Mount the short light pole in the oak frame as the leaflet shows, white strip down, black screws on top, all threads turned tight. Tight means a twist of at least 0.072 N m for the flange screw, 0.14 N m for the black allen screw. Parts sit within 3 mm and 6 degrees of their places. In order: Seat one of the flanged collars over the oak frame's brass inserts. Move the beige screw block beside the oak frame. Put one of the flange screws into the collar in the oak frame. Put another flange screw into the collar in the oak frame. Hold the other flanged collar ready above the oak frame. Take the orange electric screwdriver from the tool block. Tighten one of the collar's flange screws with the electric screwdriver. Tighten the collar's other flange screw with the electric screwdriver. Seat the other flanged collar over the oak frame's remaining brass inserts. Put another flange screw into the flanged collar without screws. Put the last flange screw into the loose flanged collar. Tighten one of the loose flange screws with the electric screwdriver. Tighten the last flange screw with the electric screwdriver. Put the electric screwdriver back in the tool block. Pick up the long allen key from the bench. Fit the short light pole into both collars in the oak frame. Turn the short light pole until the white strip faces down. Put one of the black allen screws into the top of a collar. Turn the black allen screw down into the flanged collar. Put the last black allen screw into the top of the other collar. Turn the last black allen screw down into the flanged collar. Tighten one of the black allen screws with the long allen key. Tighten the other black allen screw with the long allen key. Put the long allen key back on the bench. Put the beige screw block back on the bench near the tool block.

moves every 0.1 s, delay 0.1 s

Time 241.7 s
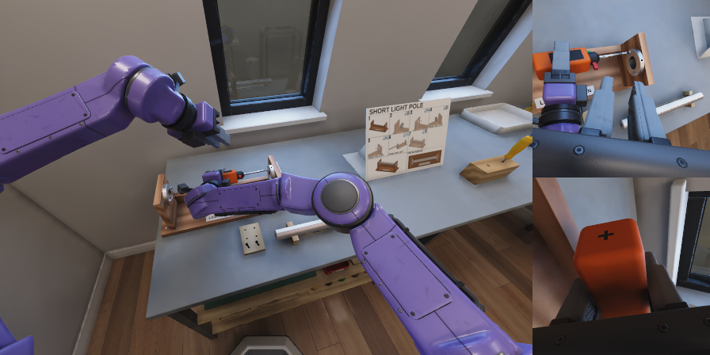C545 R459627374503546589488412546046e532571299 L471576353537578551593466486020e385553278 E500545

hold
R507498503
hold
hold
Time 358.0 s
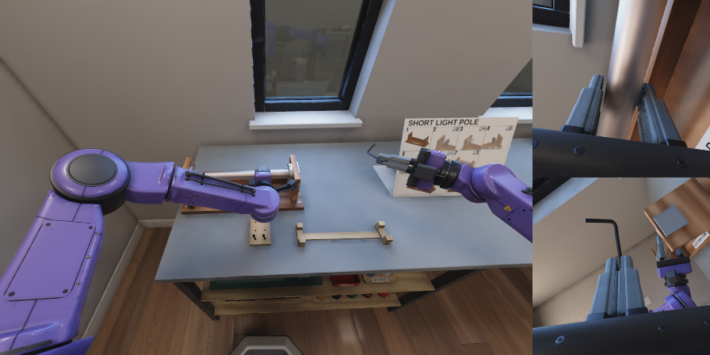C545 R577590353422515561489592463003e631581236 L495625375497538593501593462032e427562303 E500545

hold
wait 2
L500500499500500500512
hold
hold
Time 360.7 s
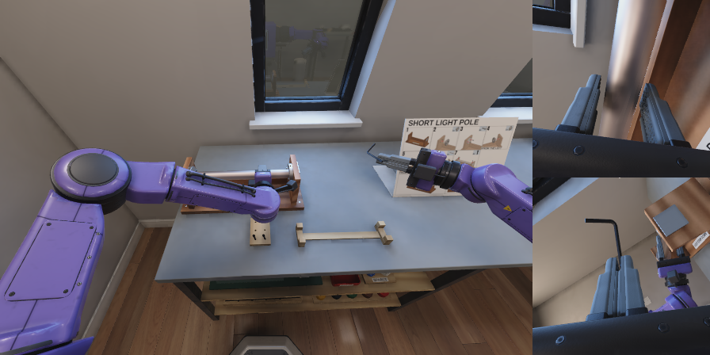C545 R577590353422515561489592463003e631581236 L495625375497537593501593463045e427561303 E500545

L500500499500500500460
L500500499500500500460
L500500500500500500467
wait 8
L500500500500500500512
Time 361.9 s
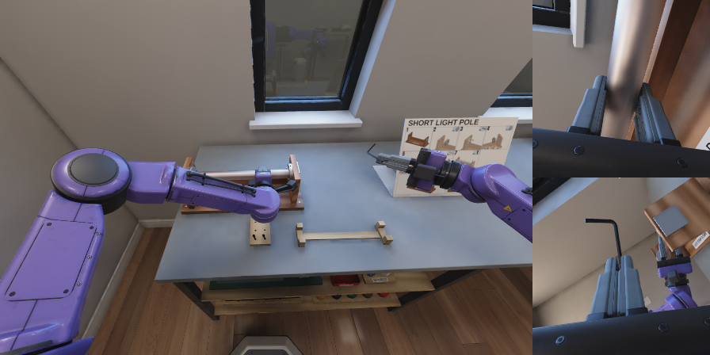C545 R577590353422515561489592463003e631581236 L495625375497537593501593463033e427561304 E500545

hold
hold
hold
L499499499501500500500
L499499499502500500500
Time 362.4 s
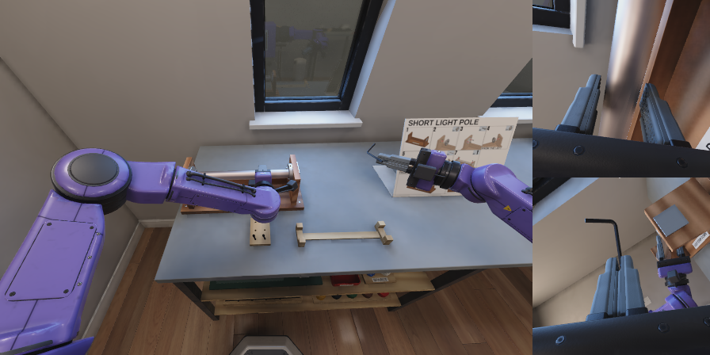C545 R577590353422515561489592463003e631581236 L495625375497537593501593463045e427561304 E500545

L500499500506500500500
L500499500510501500500
L500499500513501500500
L500499500513500500500
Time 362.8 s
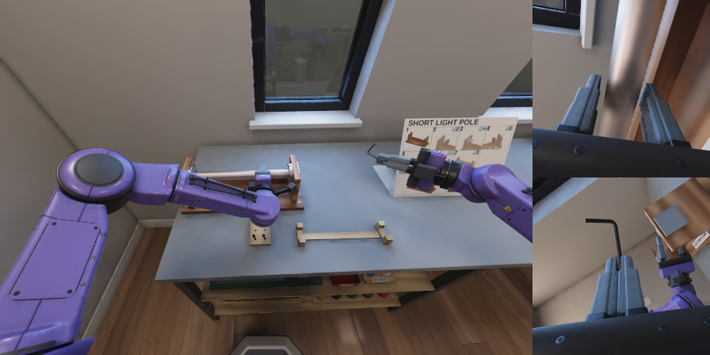C545 R577590353422515561489592463003e631581236 L495625375498529596501596471045e429561304 E500545

L500499500510500500500
hold
L500499500502500500500
hold
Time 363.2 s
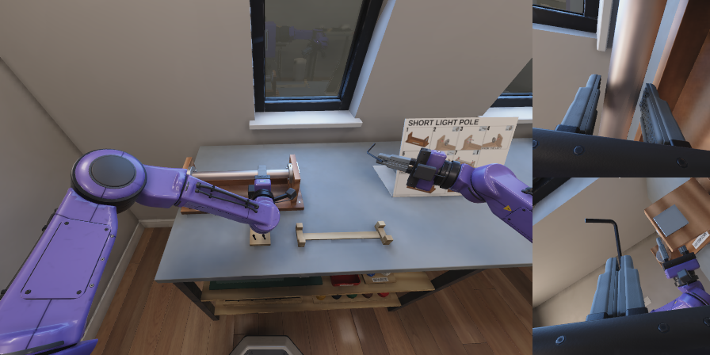C545 R577590353422515561489592463003e631581236 L495624375498518598501598482045e432562304 E500545

hold
L499500500497500500500
L499501500493500500500
L500501500489500500500
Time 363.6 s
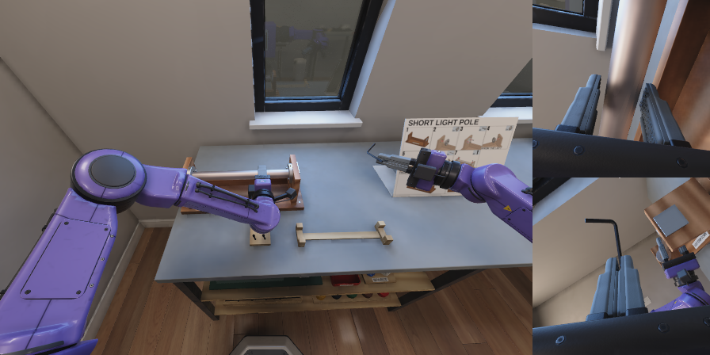C545 R577590353422515561489592463003e631581236 L495624375498520598501598480045e432562304 E500545

L500501500488500499500e487501499
L500501500488499499500
L499501500490499500500
L500500500494500500500
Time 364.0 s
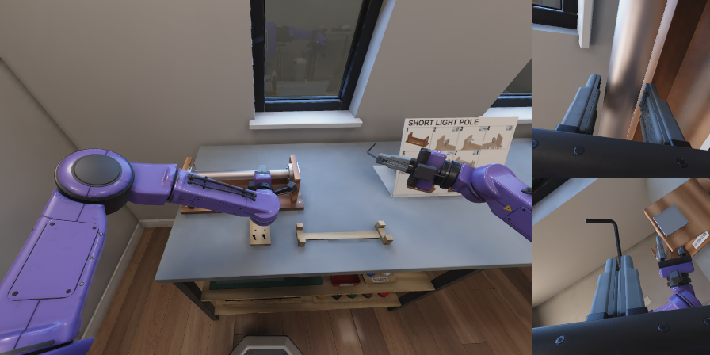C545 R577590353422515561489592463003e631581236 L495625375497534594501594466045e428562304 E500545

hold
hold
hold
L499500500500500500460
L499500500500500500460
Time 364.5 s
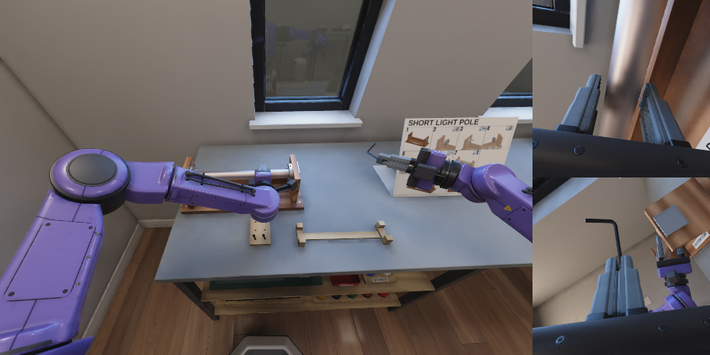C545 R577590353422515561489592463003e631581236 L495625375497537593501593463045e427562303 E500545

L500500500500500500460
L500499500500500500490
L500499500500500500490
L500499499500500500490
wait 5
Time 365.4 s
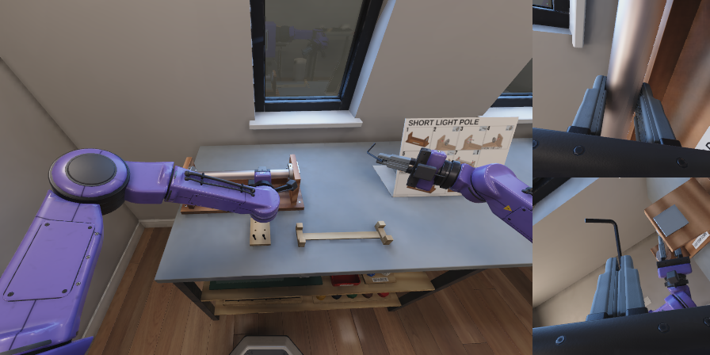C545 R577590353422515561489592463003e631581236 L495625375497538593501593462033e427561303 E500545

L500500500500500500512
hold
hold
hold
L499500500501500500500
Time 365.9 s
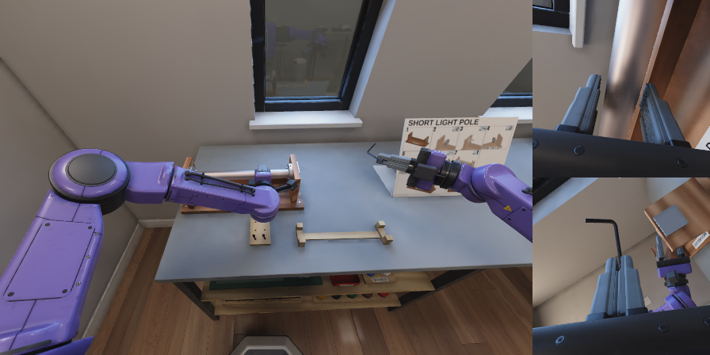C545 R577590353422515561489592463003e631581236 L495625375497538593501593462045e427562304 E500545

L499499500503500500500
L500499500506500500500
L500499500511500501500
L500499500514500501500
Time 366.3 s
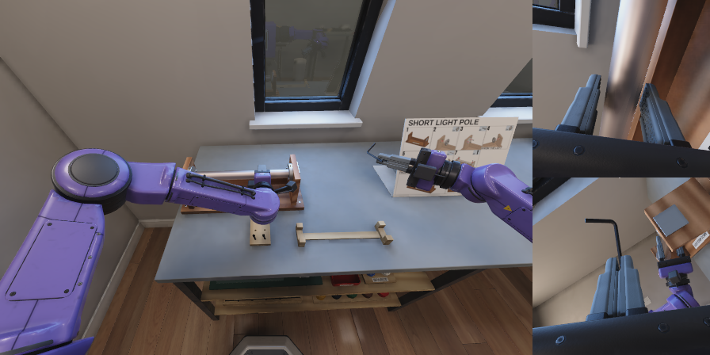C545 R577590353422515561489592463003e631581236 L495624375497533594501594467045e427562304 E500545

L500499500514500501500
L500499500510500500500
hold
hold
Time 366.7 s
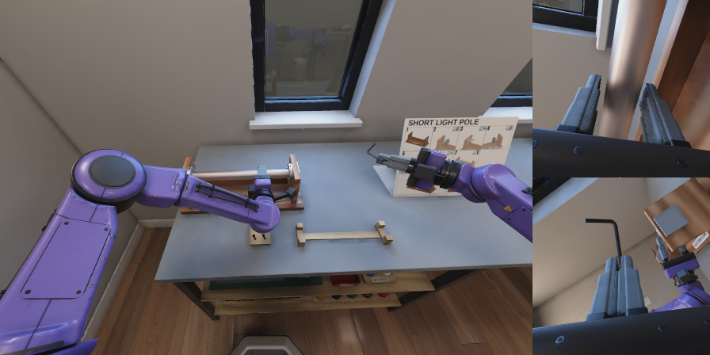C545 R577590353422515561489592463003e631581236 L495624375497518598501598482045e432562304 E500545

hold
L500500500497499500500
L500500500493499500500
L500500500490500500500
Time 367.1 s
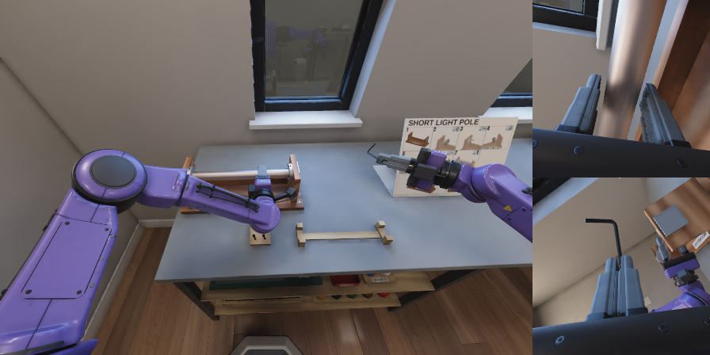C545 R577590353422515561489592463003e631581236 L495624375497519598501598481045e433562304 E500545

L500501499488501500500
L500501499488500499500
L500501500490500500500
L500500500494500500500
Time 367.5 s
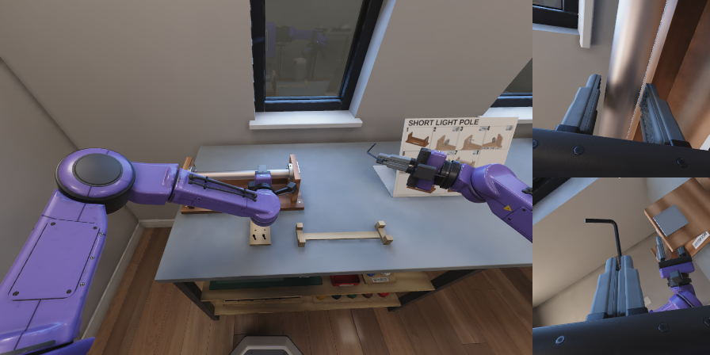C545 R577590353422515561489592463003e631581236 L495625375497534594501594466045e429561304 E500545

L500500500497500500500
hold
hold
hold
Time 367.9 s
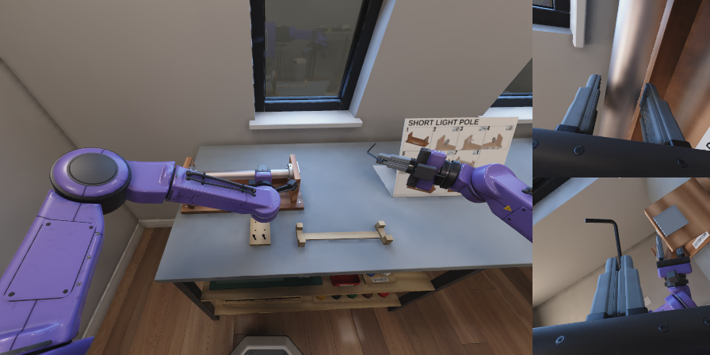C545 R577590353422515561489592463003e631581236 L495625375497538593501593463045e427561303 E500545

L499500500500500500460
L500500500500500500460
L500499500500500500468
L500499500
hold
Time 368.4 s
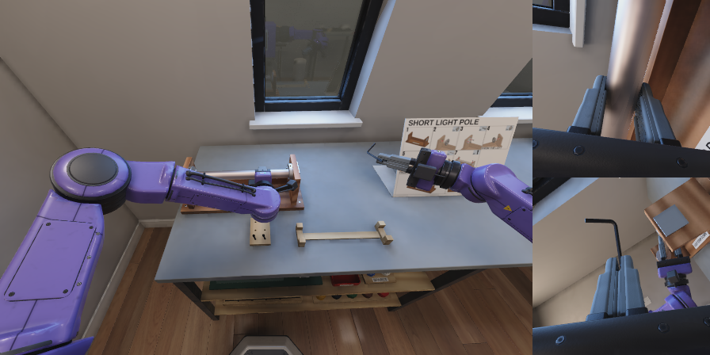C545 R577590353422515561489592463003e631581236 L495625375497538593501593462032e427561303 E500545

hold
R500505495498500502500
R501512490495500503500
R502523482489499506500
R503531475485498509500
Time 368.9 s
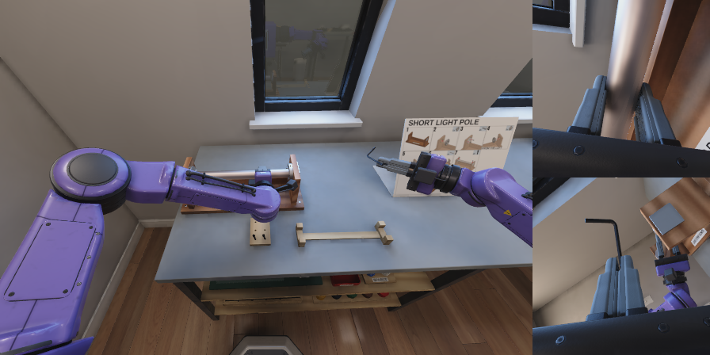C545 R577593351422516561487591460003e631583235 L495625375497538593501593462033e427561303 E500545

R504539469482498511500
R504543466480498512500
R503542466480498512500
R503538469482498511500
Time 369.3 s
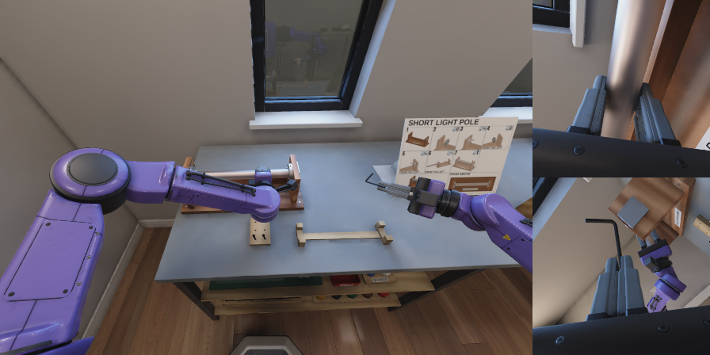C545 R579607339418517555475576439003e630589227 L495625375497538593501593462033e427561303 E500545

R502529476486499509500
R502520484491499506500
R501510492
R500504497
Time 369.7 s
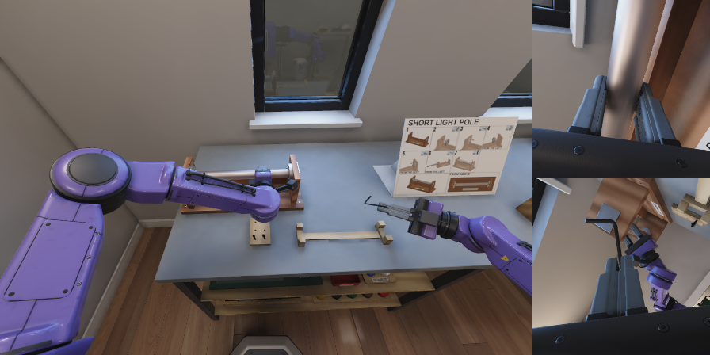C545 R579618331416517551468561428003e629592221 L495625375497538593501593462033e427561303 E500545

R500500499499500500500
hold
hold
hold
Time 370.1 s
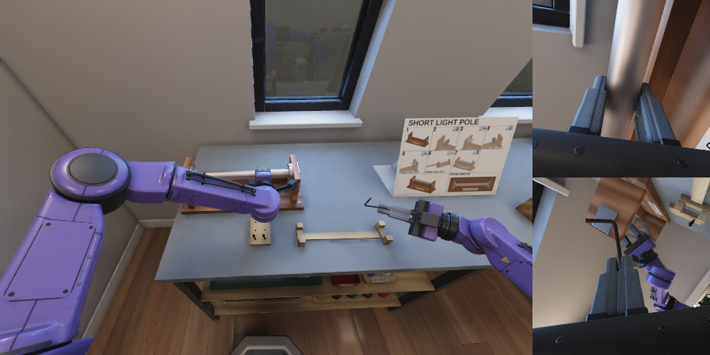C545 R579618331416517551468560427003e629592220 L495625375497538593501593462033e427561303 E500545

hold
hold
R499499500
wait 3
L500500499499500500500
L500500499498500500500
L500500500495500499500
L500500500493500499500
L500500499492500499500
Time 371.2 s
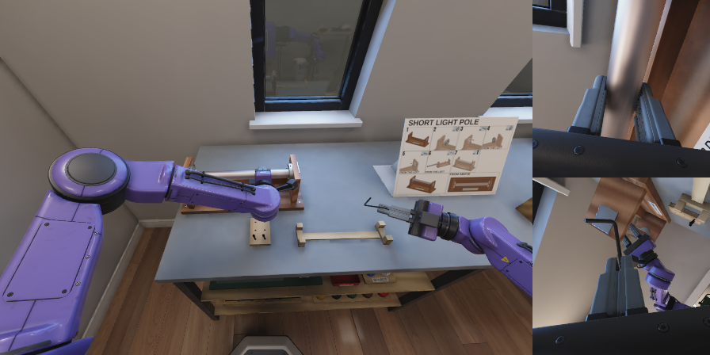C545 R579618331416517551468560427003e629592221 L495625375497540591501591460033e427561303 E500545

L500500499492501499500
L500500499493501499500
L500499500495500499500
hold
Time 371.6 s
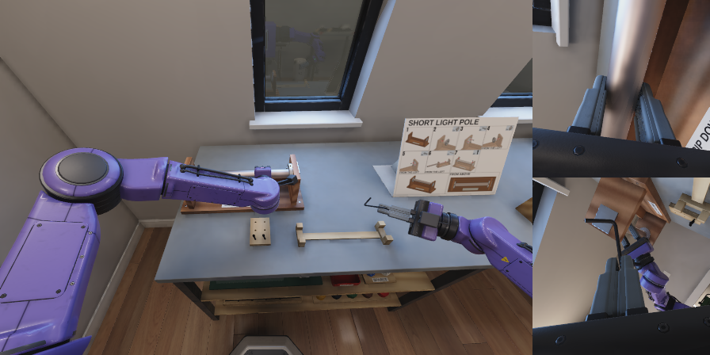C545 R579618331416517551468560427003e629592221 L495625375497550587501587450033e425561303 E500545

hold
hold
R500498501503498495500 L500500499500501500520
R500496503507496489500 L500499499
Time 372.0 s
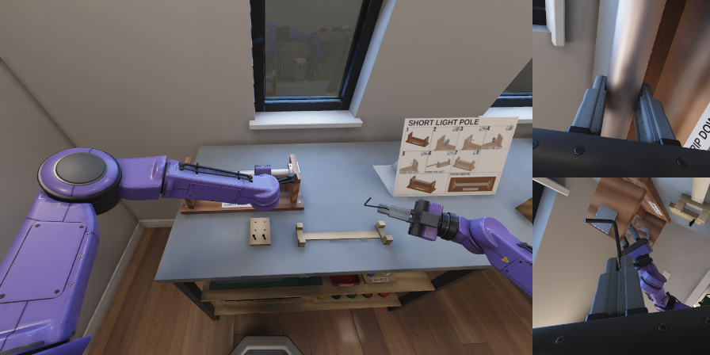C545 R579618331416517551468560427003e629592221 L495625375497552586501586448033e425561303 E500545

R500493505512492480500 L500498496
R500490508516489473500 L500496492500499499500
R501488510519487467500 L500490483498497498500
R501487511521487465500 L499485475496493496500
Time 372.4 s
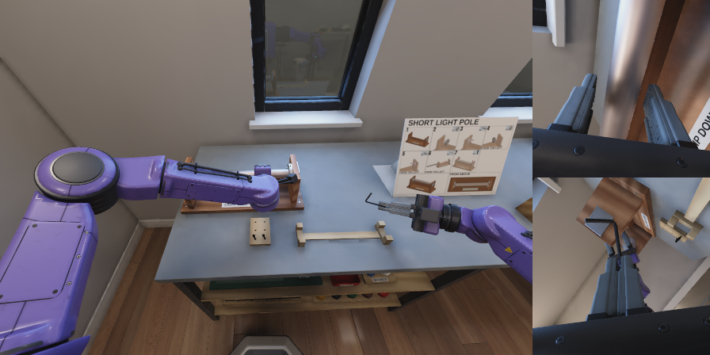C545 R580616332416530546490575434003e630590224 L495624373498552586501586448053e424560303 E500545

R502486511522486464500 L495483472490486491500
R503486511522486463500 L492485472484478487500
R503486513521486463500 L490487475478471483500
R504486514521486463500 L489490477475467481487e498503501
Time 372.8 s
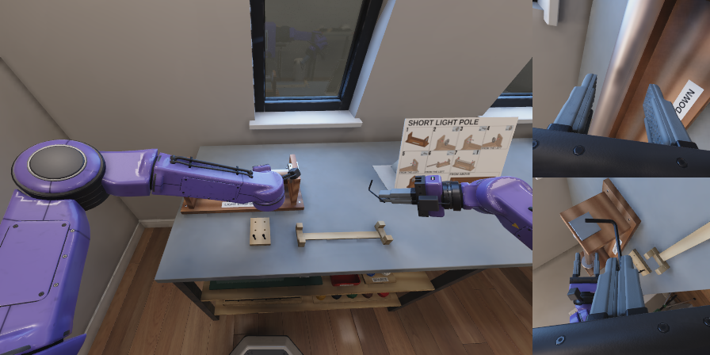C545 R580611337428555544538583459003e631585230 L493619364490561578519578441053e423555301 E500545

R504485514521486464500 L490491478474465479500
R504483514522486464500 L491491477474465479494
R504483514522486464500 L492489477474465479500
R505482515522486464500 L493488477474465480500
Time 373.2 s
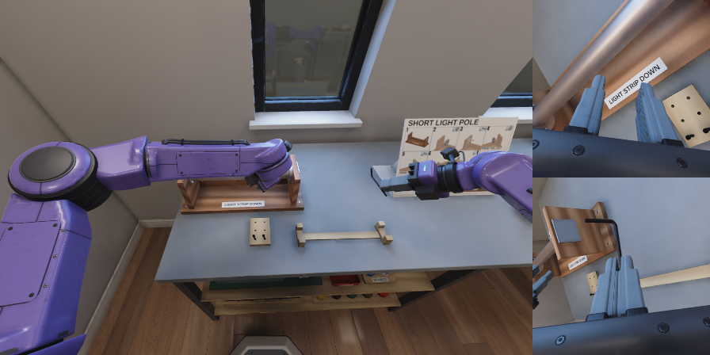C545 R582606342451571550579561491003e631581235 L490615355482586547562547438036e421557301 E500545

R505482515521487465500 L494488479475467481500
R504483514519488468500 L496489481478470482500
R503487510515490474500 L497492486483477486500
R501490507511493482500 L498494490489485491500
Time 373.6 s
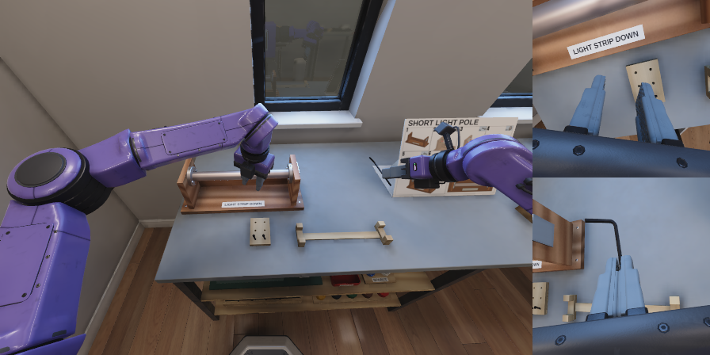C545 R584599347475574563597518518003e631578238 L488610347493599511592511462036e417560301 E500545

R501495503506496491500 L499497495494492496500
R501498501
hold
hold
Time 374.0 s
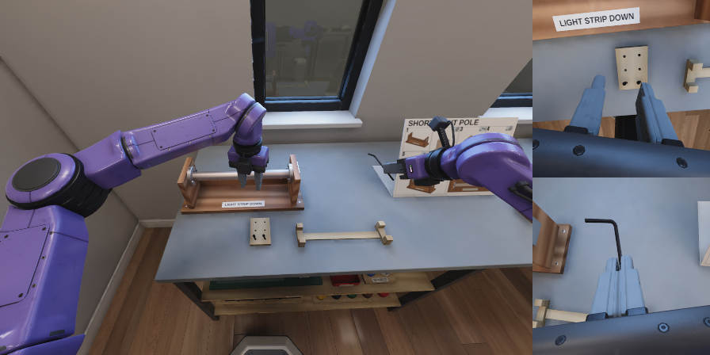C545 R584596349482571569597500525003e631577239 L487609345500600500597500476036e415562301 E500545

hold
hold
L500499500
R500497500e500496501 L500496500e500498500
R500491500e500491501 L500491500e500492500
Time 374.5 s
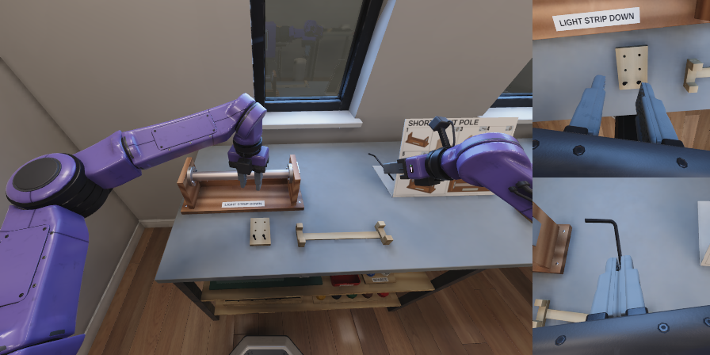C545 R585596349482571569597500525003e631577239 L487609345500600500597500476036e416562301 E500545

R499483500e500483501 L500484500e499485500
R499476499e500478501 L499477500e500478500
R500470499e500475501 L500471500e500474499
R500471500e500475501 L500471500e500473499
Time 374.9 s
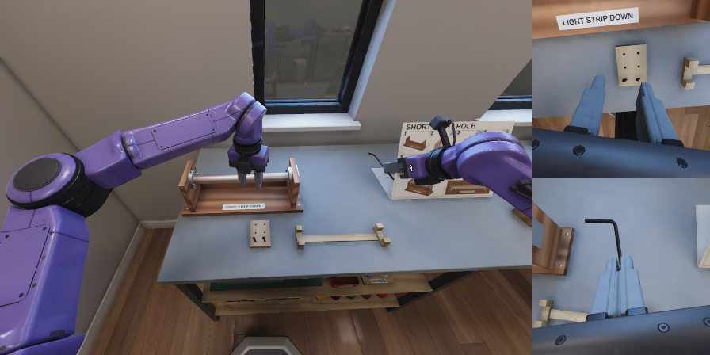C545 R584596349482571569597500525003e631577239 L487608345500600500597500476036e416562301 E500545

R500474500e500475501 L500473500e500475500
R500477500e500475500 L500476500e499476500
R500475500e500475500 L500475500e499475500
R500475500e500475500 L500475500e499475500
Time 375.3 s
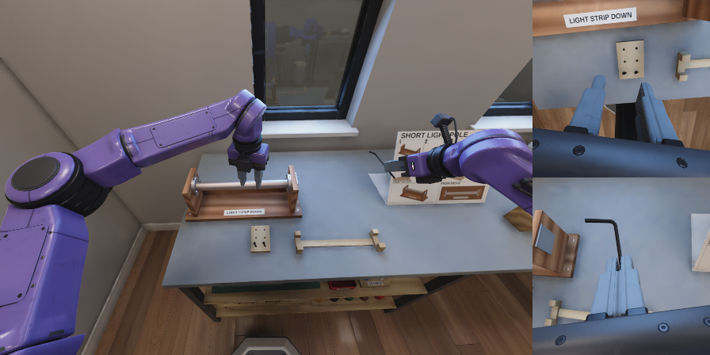C545 R584595349482571568597500525003e631577239 L487607345500600500597500476036e416562301 E500545

R500474500e500475500 L500474499e500474500
R500475500e500475500 L500475499e499475500
R500475500e500475500 L500476500e499475500
R500476499e500475500 L500476500e499475500
